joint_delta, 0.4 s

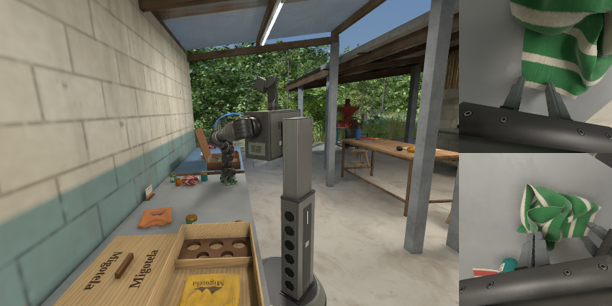R joints 93 11 -126 66 -52 19 72, 630 -154 117, 2 10 -99, -98 19 0, 2. L joints 79 -14 -121 59 -60 4 140, 511 -46 19, 0 -1 -100, -46 -89 0, 36. Torso joints 819. Base. Camera -690 1132 602, 69 -70 -19, -71 -70 -5

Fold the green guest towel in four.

R500500500499500501499498 L495498497492503500496500 B500500500
